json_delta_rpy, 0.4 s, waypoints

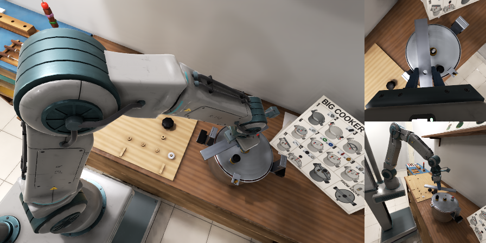R 424 -385 1037, 23 -18 -96, -66 -76 -1, 32. Base. Camera 100 -247 1626, 46 7 -88, 36 -93 11

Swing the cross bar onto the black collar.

{"arm": {"position": {"x": 18.0, "y": -48.7, "z": 6.2}, "rotation": {"roll": -0.1, "pitch": 0.3, "yaw": -24.2}, "grip": 0.00}}
